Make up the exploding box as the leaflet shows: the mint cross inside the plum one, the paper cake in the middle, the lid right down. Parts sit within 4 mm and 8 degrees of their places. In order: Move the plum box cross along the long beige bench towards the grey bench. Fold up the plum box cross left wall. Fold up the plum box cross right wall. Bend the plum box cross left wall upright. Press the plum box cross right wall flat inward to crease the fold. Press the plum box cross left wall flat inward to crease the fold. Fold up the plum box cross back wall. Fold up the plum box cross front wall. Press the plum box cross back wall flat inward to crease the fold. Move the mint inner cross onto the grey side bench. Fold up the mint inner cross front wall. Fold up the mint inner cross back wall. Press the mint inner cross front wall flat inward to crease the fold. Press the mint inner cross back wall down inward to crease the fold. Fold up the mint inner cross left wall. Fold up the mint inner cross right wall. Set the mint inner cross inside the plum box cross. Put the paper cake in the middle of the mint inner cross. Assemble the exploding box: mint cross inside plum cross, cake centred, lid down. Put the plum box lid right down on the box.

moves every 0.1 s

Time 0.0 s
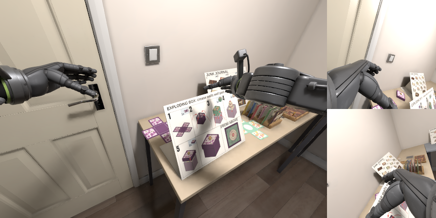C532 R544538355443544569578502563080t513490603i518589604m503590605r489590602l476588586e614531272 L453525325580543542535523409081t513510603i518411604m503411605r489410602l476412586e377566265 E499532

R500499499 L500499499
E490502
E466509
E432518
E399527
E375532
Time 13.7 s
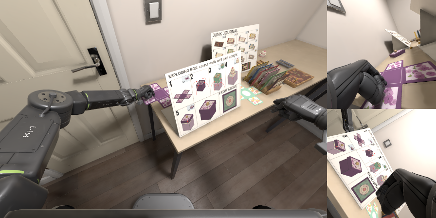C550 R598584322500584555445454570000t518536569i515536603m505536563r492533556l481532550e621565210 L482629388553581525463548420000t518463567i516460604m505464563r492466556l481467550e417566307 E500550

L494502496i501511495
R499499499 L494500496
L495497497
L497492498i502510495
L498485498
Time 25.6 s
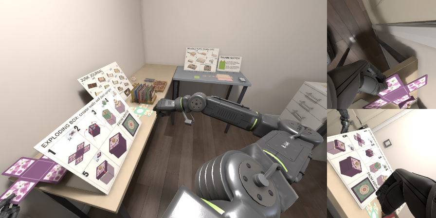C536 R487589363456584533411454498000t518536569i515536603m505536563r492533556l481532550e591570314 L364625287487500599500400500000t513467605i521459605m506457605r491464547l482465543e398594176 E447536

hold
hold
hold
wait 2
E503501
Lt504483494i496509496m498508496 E519506
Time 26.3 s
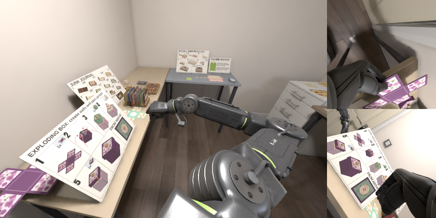C535 R483589362455584532411454496000t518536569i515536603m505536563r492533556l481532550e588570316 L362625283484500599500400500000t513467605i521459605m506457605r491464547l482465543e400594172 E445535

E548514
E583523
E615531
E635537
E641538
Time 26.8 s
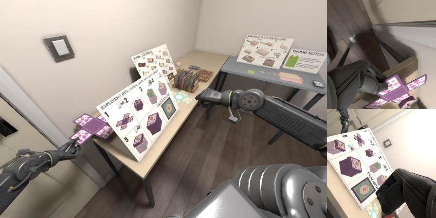C543 R547586356475584549420454538000t518536569i515536603m505536563r492533556l481532550e619567266 L403623342532500595500400500000t513468605i522460605m504458605r491464547l482465543e385591227 E473543

E631536
E607529
E572520
hold
hold
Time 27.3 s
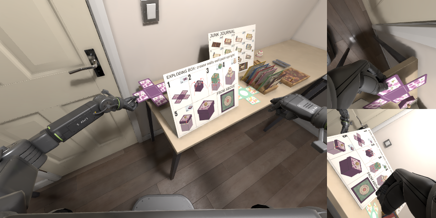C550 R597584323500584555445454569000t518536569i515536603m505536563r492533556l481532550e622565211 L462620375571500571500400500000t513468605i522460605m504458605r491464547l482465543e394589279 E499550

hold
hold
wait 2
L493493494501501500500
L486486488
L477477480500502500500
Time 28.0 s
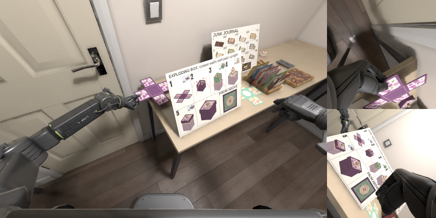C550 R598584322500584555445454570000t518536569i515536603m505536563r492533556l481532550e621565209 L462619374572500570500400500000t513468605i522460605m504458605r491464547l482465543e393588279 E500550

L471470474500503499500
L467463471500504500500
L466457470500505500500
L470451471500506500500
L475446474500506500500
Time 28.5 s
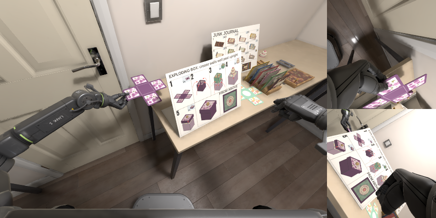C550 R598584322500584555445454570000t518536569i515536603m505536563r492533556l481532550e621565210 L450605364575500566501400500000t513468605i522460605m504458605r491464547l482465543e382578269 E500550

L482442478500507499500
L489439482500507499500
L494437486501508499500
L497435488501508500500
L499435488501507500500
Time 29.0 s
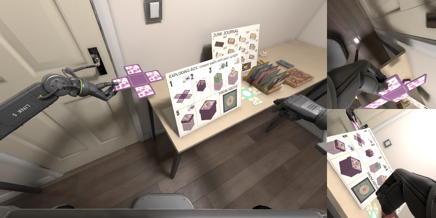C550 R598584322500584555445454570000t518536569i515536603m505536563r492533556l481532550e621565210 L446582357580500560500400500000t513468605i522460605m504458605r491464547l482465543e376568265 E500550

L501435488500507500500t504482492i495509496m500507496
L506437485500508499500e501482510
L513440482500509499500
L523447477500512500500
L531455474501516500500
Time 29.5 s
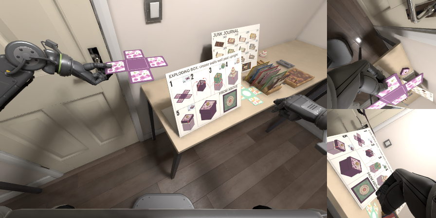C550 R598584322500584555445454570000t518536569i515536603m505536563r492533556l481532550e622565210 L449559351586500551500400500000t513467604i519459605m505458605r491464547l482465543e376562268 E500550

L540464471500518500500
L544472469500519500500
L545477469500518500500e513495524
L543481471500516499500e511491520
L536485476501513499500e510490517
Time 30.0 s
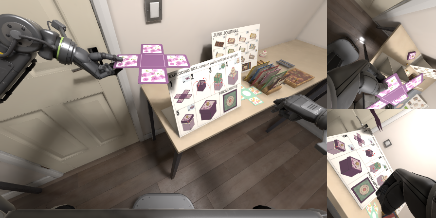C550 R598584322500584555445454570000t518536569i515536603m505536563r492533556l481532550e621565210 L465547339596500529500400500000t513467604i519459605m505458605r491464547l482465543e381560277 E500550

L527488481500510499500
L516493488
L508496493500504500500t503482493i498509496m500506497
hold
hold
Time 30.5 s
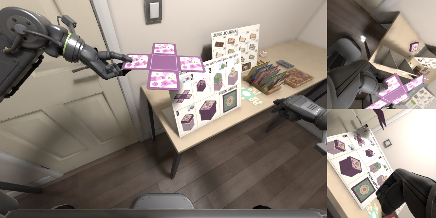C550 R598584322500584555445454570000t518536569i515536603m505536563r492533556l481532550e621565210 L473545334598500520500400500000t513467605i521459605m505458605r491464547l482465543e383558281 E500550

hold
Li496510496
B500497500
B500491500
B500484500
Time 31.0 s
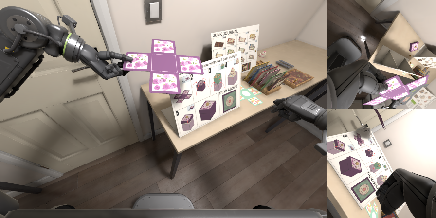C550 R598584322500584555445454570000t518536569i515536603m505536563r492533556l481532550e622565210 L473545334598500520500400500000t513468605i522461605m505457605r491464547l482465543e384558281 E500550

B499477500
B499470500
B499464500
B499458500
B499453500
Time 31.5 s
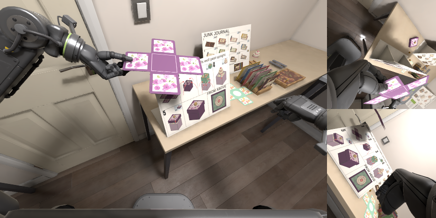C550 R598584322500584555445454570000t518536569i515536603m505536563r492533556l481532550e622565210 L473545334598500520500400500000t513468605i522461605m505457605r491464547l482465543e383558281 E500550

B498447500
B498443500
B498438500
B499435500
B499432500
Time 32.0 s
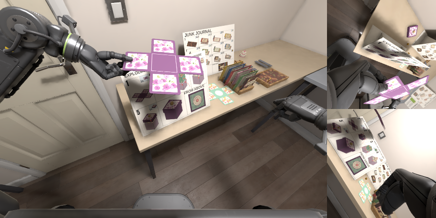C550 R598584322500584555445454570000t518536569i515536603m505536563r492533556l481532550e622565210 L473545334598500520500400500000t513468605i522461605m505457605r491464547l482465543e383558281 E500550

B498429500
B498427500
B498426500
B498426500
B498425500
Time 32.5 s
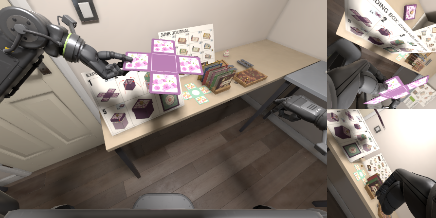C550 R598584322500584555445454570000t518536569i515536603m505536563r492533556l481532550e621565210 L473545334598500520500400500000t513468605i522461605m505457605r491464547l482465543e383558281 E500550

B498426500
B498427500
B498429500
B498432500
B498435500
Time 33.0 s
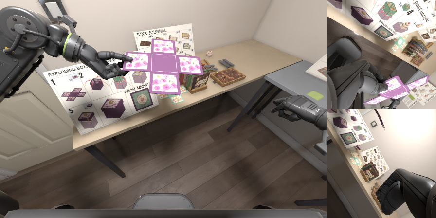C550 R598584322500584555445454570000t518536569i515536603m505536563r492533556l481532550e621565210 L473545334598500520500400500000t513468605i522461605m505457605r491464547l482465543e383558281 E500550

B498439500
Lt505481492i495507497m499507496 B499443500
B499448500
B499453500
B499459500
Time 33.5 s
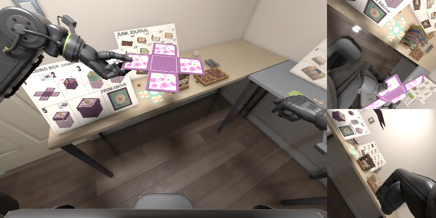C550 R598584322500584555445454570000t518536569i515536603m505536563r492533556l481532550e621565210 L473545334598500520500400500000t513467605i518459605m504458605r491464547l482465543e382558281 E500550

Lt504481492i499508497 B499465500
B499471500
B499477500
B500484500
B500491500
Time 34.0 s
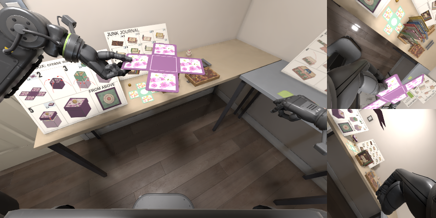C550 R598584322500584555445454570000t518536569i515536603m505536563r492533556l481532550e621565210 L473545334598500520500400500000t513467605i520459605m504458605r491464547l482465543e382558281 E500550

B501497500
L497500499 B504497499
B510495498
B516490496
B523487494
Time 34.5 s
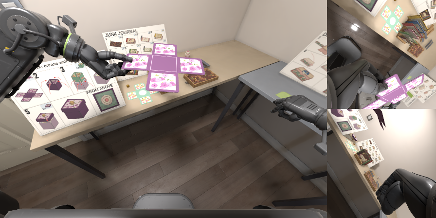C550 R598584322500583555445454570000t518536569i515536603m505536563r492533556l481532550e622565211 L473545334598500520500400500000t513467605i520459605m504458605r491464547l482465543e384558282 E500550

B528483493
B533480492
B538477491
B543474489
B547472488
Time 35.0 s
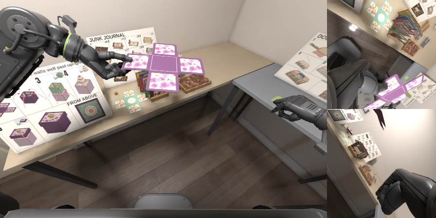C550 R598584322500584555445454570000t518536569i515536603m505536563r492533556l481532550e622565210 L473545334598500520500400500000t513467605i520459605m504458605r491464547l482465543e383558281 E500550

B551469487
B555467487
B558465486
B560463485
B562462484
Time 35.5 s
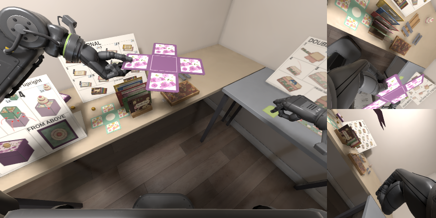C550 R598584322500584555445454570000t518536569i515536603m505536563r492533556l481532550e622565210 L473545334598500520500400500000t513467605i520459605m504458605r491464547l482465543e383558281 E500550

B564461484
B565460484
Lt503481492 B566460484
B566460484
B566460484
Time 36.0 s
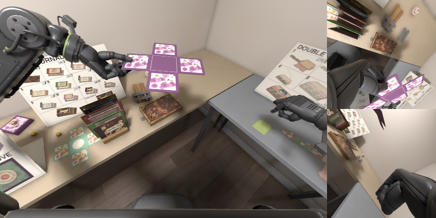C550 R598584322500584555445454570000t518536569i515536603m505536563r492533556l481532550e621565210 L473545334598500520500400500000t512467605i520459605m504458605r491464547l482465543e383558281 E500550

B565460484
B563461484
B560463485
B558465485
B555467486
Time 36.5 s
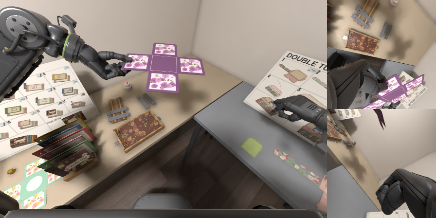C550 R598584322500584555445454570000t518536569i515536603m505536563r492533556l481532550e621565209 L473545334598500520500400500000t512467605i520459605m504458605r491464547l482465543e383558280 E500550

B552468487
B548471489
B544474489
B539477490
B534479491
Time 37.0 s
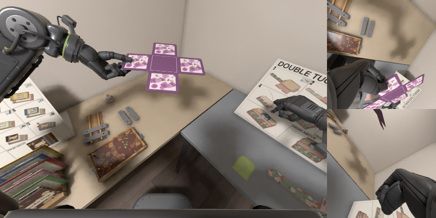C550 R598584322500584555445454570000t518536569i515536603m505536563r492533556l481532550e621565209 L473545334598500520500400500000t512467605i520459605m504458605r491464547l482465543e383558280 E500550

B529482493
B524486494
B518490496
B512493497
hold
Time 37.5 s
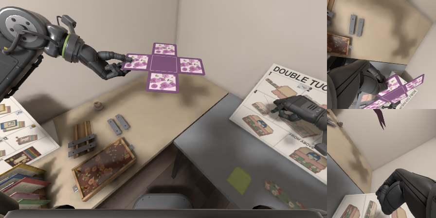C550 R598584322500584555445454570000t518536569i515536603m505536563r492533556l481532550e621565209 L473545334598500520500400500000t512467605i520459605m504458605r491464547l482465543e382558280 E500550

hold
hold
hold
hold
hold
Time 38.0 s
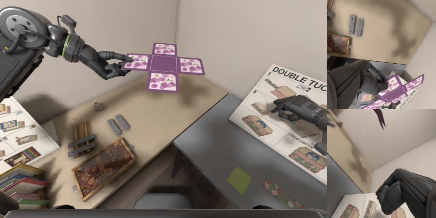C550 R598584322500584555445454570000t518536569i515536603m505536563r492533556l481532550e621565210 L473545334598500520500400500000t512467605i520459605m504458605r491464547l482465543e383558281 E500550

hold
hold
hold
hold
Lt502481492
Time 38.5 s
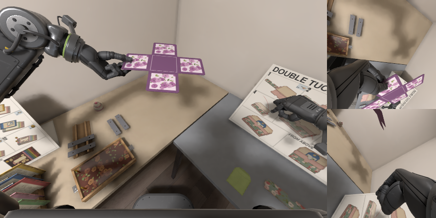C550 R598584322500584555445454570000t518536569i515536603m505536563r492533556l481532550e621565210 L473545334598500520500400500000t512467605i520459605m504458605r491464547l482465543e383558281 E500550

hold
hold
hold
Le495488495
Le491477490
Re500501501 Le490468487
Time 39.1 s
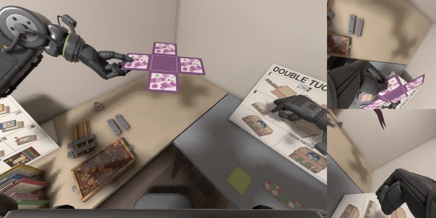C550 R598584322500584555445454570000t518536569i515536603m505536563r492533556l481532550e621565210 L473544334598500520500400500000t512467605i520459605m504458605r491464547l482465543e382555280 E500550

Le492467487
Le494467488
Le495469488
Le496470488
Le498470489
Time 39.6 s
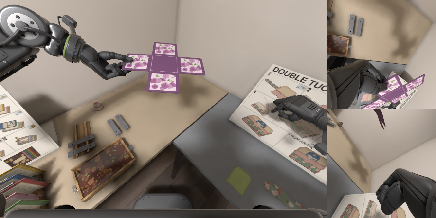C550 R598584322500584555445454570000t518536569i515536603m505536563r492533556l481532550e621565210 L473545334598500520500400500000t512467605i520459605m504458605r491464547l482465543e379543275 E500550

Le499475491
hold
hold
hold
hold
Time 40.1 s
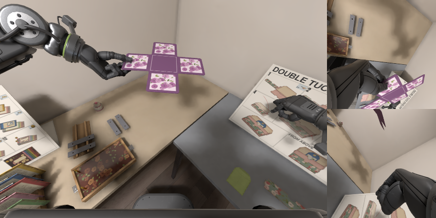C550 R598584322500584555445454570000t518536569i515536603m505536563r492533556l481532550e621565210 L473545334598500520500400500000t512467605i520459605m504458605r491464547l482465543e379537272 E500550

hold
R487502510495507503500 L499508505
R473504521490514506500 L498518512
R456506535484522510500 L497531522499499501500
R446506545481528512500 L496541530
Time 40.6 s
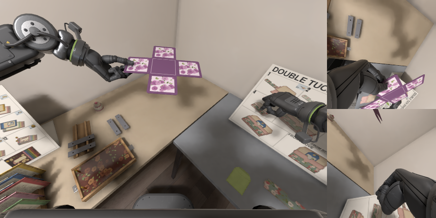C550 R590587328502590544458461582000t518536569i515536603m505536563r492533556l481532550e625560218 L472550339598500520500400500000t512467605i520459605m504458605r491464547l482465543e379538274 E500550

R440505551480534514500 L495549536498499502500
R439505554479537514500 L494556539e512515522
R445504548480539516500 L494561540498499502500
R455504539481541517500e474457600 L494564539
R463503531481543519500e468462582 L495567536499498502500
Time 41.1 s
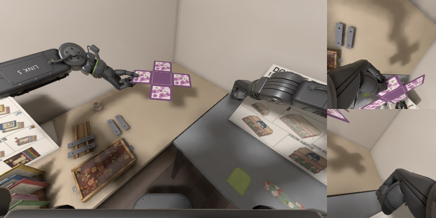C550 R569590345496599516510485598000t518536569i515536603m505536563r492533556l481532550e625545259 L471573353598503521502400503000t512467605i520459605m504458605r491464547l482465543e384545282 E500550

R469503526482544520500e465467569 L496569531498498502500
R472502524482544520500e463473560 L497572524498498503500
R473504523482544521500e462477553 L498573517498498503500
R473504523482543521500e460479548 L499571510498498503500
R473505523481543521500e458478543 L499565504498498502500
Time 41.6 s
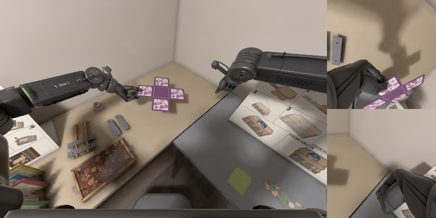C550 R557591355473596499563518576000t518536569i515536603m505536563r492533556l481532550e611534283 L470601362597506522505400506000t512467605i520459605m504458605r491464547l482465543e390555289 E500550

R474504522481543521500e457479539 L499554500498498502500
R474504522482543521500e457483535 L500541499
R476504520482543520500e462493531 L500526499
R478505517483541519500e467500527
R481505513485534516500e472501521
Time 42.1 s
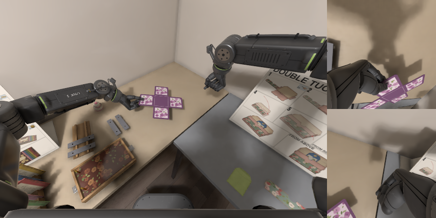C550 R547593363447585500582552523000t518536569i515536603m505536563r492533556l481532550e596528296 L470614362597508523506400507000t512467605i520459605m504458605r491464547l482465543e393562291 E500550

R483505510489526512500e478501515
R485505507494516508500e482502513
R485505505
R484507503
R484508502
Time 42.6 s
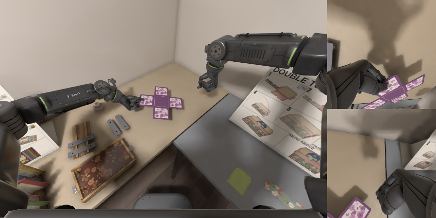C550 R541596366440580504580560504000t518536569i515536603m505536563r492533556l481532550e589529300 L470615362597508524506400507000t512467605i520459605m504458605r491464547l482465543e393562291 E500550

R484509501
R485509500
R489507499
hold
hold
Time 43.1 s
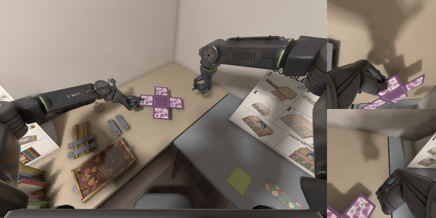C550 R536599366440580504580560504000t518536569i515536603m505536563r492533556l481532550e586530303 L470615362597508524506400507000t512467605i520459605m504458605r491464547l482465543e393562291 E500550

hold
hold
hold
hold
R501499498
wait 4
R490504499 L500508498499500505500
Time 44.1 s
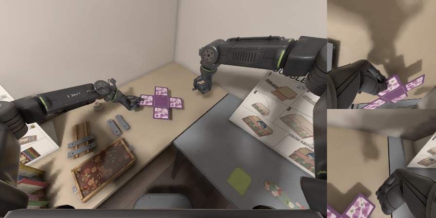C550 R536599366440580504580560504000t518536569i515536603m505536563r492533556l481532550e586530303 L470615362597508524506400507000t512467605i520459605m504458605r491464547l482465543e393562291 E500550

R478510499 L501516498498500509500
R463516499 L502519498498500513500
R452520499e465509517 L502517499499500514500
R446522499e459511518 L503512499500500516500
R444523498e455513518 L503508499500499517500
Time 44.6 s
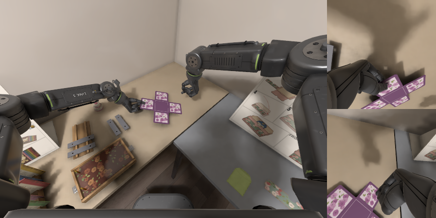C550 R520605366440580504580560504000t518536569i515536603m505536563r492533556l481532550e577533307 L470621362594525523523403509000t512467605i520459605m504458605r491464547l482465543e396560294 E500550

R445524498e455516516 L503505499500500517500
R447525498e455518514 L503504499500500517500
R453527499 L503504499500500517500
R459529499 L503503499500500516500
R466531498 L503502499500500512500
